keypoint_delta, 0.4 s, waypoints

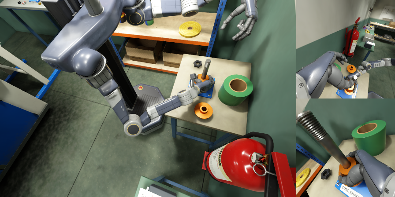R 199 761 501, 6 48 88, 99 10 -12, 59, tips 17 16 124, 23 84 127, 2 96 125, -13 89 121, -28 89 109. L 269 466 519, -64 71 -29, -41 1 91, 63, tips 15 -8 124, 24 -86 125, 6 -86 125, -10 -41 66, -21 -39 60. Base. Camera 835, -15 88 45, 99 17 0

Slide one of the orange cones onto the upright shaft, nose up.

R501499499489500499507504497t500495500i500505500m500505500r500506500l500504498 L504537478532533513532519495t500505500i500496500m500495500r500500500l500500500 B500500500
